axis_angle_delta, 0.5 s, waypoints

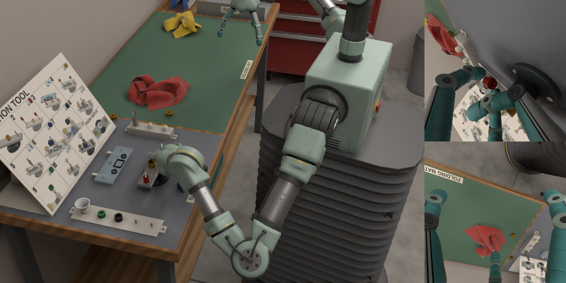R 410 -191 1058, 0 0 -100, 0 100 0, 142, tips 0 -82 147, 71 41 147, -71 41 147. L 460 278 843, 64 -52 -56, -44 35 -83, 36, tips 0 -28 102, 22 -12 146, -22 -12 146. Base. Camera -160 1190 1784, 35 -70 -63, -90 -45 0

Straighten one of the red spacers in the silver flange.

left position: 0.0 0.0 0.0; gripper: 2.7; thumb: 0.0 0.0 0.0; index: -0.5 0.3 0.0; middle: 0.7 0.4 0.0
